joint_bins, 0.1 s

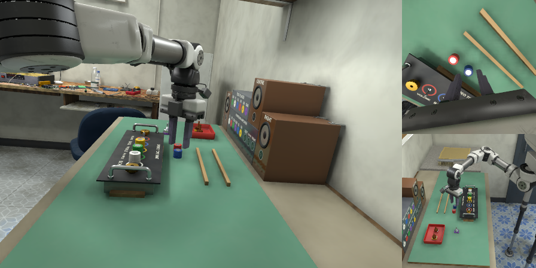R joints 54 105 -87 106 -75 89 8, 719 6 62, 0 -1 -100, 70 -71 0, 35. Torso joints 571. Base. Camera 579 -616 272, 29 92 -27, 95 -27 12

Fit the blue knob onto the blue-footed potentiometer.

128 127 126 129 126 126 129 81 128 128 128 128
